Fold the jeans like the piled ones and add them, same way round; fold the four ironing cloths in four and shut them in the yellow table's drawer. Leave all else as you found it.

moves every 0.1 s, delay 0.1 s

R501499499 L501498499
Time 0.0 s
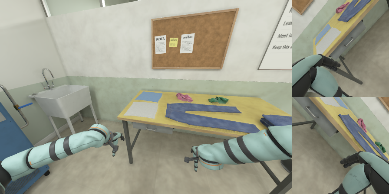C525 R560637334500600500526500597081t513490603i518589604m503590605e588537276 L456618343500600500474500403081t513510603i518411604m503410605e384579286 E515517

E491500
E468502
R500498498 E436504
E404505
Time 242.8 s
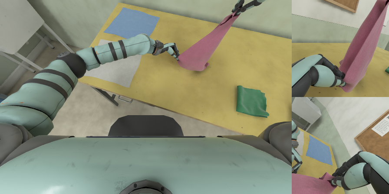C572 R568548336486597522448474582000t514533605i519542606m503538603e628520248 L540603336571553454446500416000t508460604i518461604m503455606e430575303 E500563

hold
hold
hold
hold
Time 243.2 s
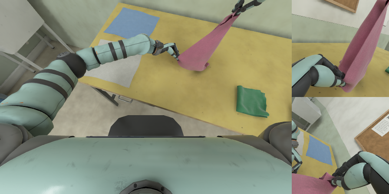C572 R568548336486597522448474582000t514533605i519542606m503538603e628520248 L540603336571553454446500416000t508460604i518461604m503455606e430575303 E500563

hold
hold
hold
hold
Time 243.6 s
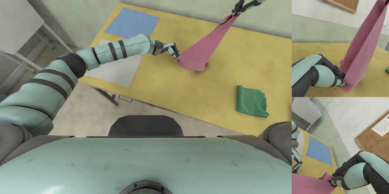C572 R568548336486597522448474582000t514533605i519542606m503538603e628520248 L540603336571553454446500416000t508460604i518461604m503455606e430575303 E500563

hold
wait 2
R501498497501499500500 L493491501502501503500
R503498496502498500500 L488482503504501507500
R504498495502497499500 L485477503505501509500
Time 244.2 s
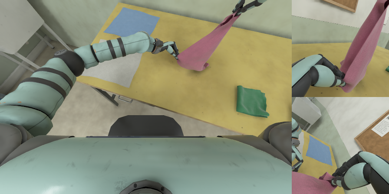C572 R569548336486596522448473581000t514533605i519542606m503538603e628519247 L538601337569557454445499416000t508460604i518461604m503455606e430573304 E500563

R505499494502497499500 L484475503506502509500
R506500494502496499500 L484473503507502510500t510466480
R506500495502496499500 L485470503508501510500e492463507
R506499495502495499500 L486469503509501509500e493463505
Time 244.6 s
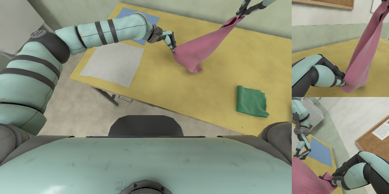C572 R572549334486596525443472577000t513533605i518542606m503538603e628517243 L531590339558570459444499417000t508459604i518461604m503454606e425559308 E500563

R507499494502494498500 L487467503510501509500e494466503
R507499493502494498500 L487466504510500508500
R507499494503494499500 L488466505511499507500
R507498494503493498500 L490466505512499507500
